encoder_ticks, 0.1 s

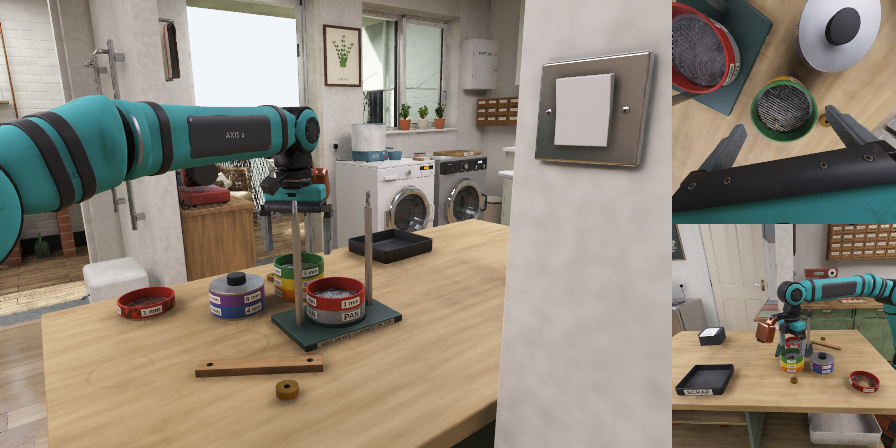R joints -8 30 60 0 90 -16, 942 117 101, 0 0 -100, -40 92 0, 110. Base. Camera 324 -435 342, 78 58 -23, 59 -81 -2
1962,2389,2727,2048,3072,1867,110,0,0,2048

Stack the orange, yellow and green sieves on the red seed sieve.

1962,2387,2772,2048,3031,1867,110,0,0,2048
